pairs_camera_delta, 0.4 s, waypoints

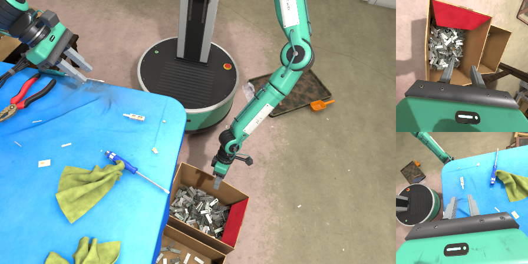R -290 -150 755, 57 54 63, -17 82 -55, 28. L 82 205 1212, -18 82 55, -36 46 -81, 42. Camera 1489, 11 -53 -84

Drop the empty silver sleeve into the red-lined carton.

R: position x=+0 y=+0 z=+0 | L: position x=+0 y=+2 z=+2
